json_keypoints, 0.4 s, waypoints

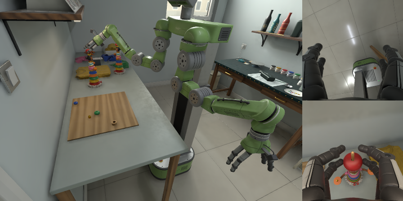R 613 -493 339, 81 -14 -57, -17 -99 0, 26, tips 18 -23 145, 18 20 145, -18 30 147, -18 -30 146. L 29 659 124, -2 19 -98, 93 -36 -9, 126, tips 18 74 147, 18 -74 147, -18 -74 147, -18 74 147. Base. Camera 556 833 664, -31 -77 -56, -94 35 4
{"right": {"points": [516.1, -476.6, 407.8, 617.2, -470.4, 339.4, 609.2, -516.0, 339.1], "thumb": [18.4, -22.6, 145.4], "index": [18.4, 19.6, 144.7], "middle": [-18.4, 29.5, 146.8], "ring": [-18.4, -29.5, 146.5]}, "left": {"points": [32.2, 636.4, 242.0, 97.3, 632.9, 117.6, -38.7, 684.8, 130.8], "thumb": [18.4, 74.0, 146.6], "index": [18.4, -74.1, 146.5], "middle": [-18.4, -74.1, 146.5], "ring": [-18.4, 74.1, 146.5]}, "base": [0.0, 0.0, 0.000]}

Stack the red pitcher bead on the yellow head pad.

{"right": {"points": [515.5, -476.7, 395.3, 619.4, -454.4, 327.0, 605.8, -532.2, 326.6], "thumb": [18.4, -37.0, 146.4], "index": [18.4, 38.5, 146.6], "middle": [-18.4, 37.6, 146.8], "ring": [-18.4, -37.6, 146.5]}, "left": {"points": [32.0, 636.4, 241.9, 97.1, 633.0, 117.5, -38.8, 684.8, 130.7]}}
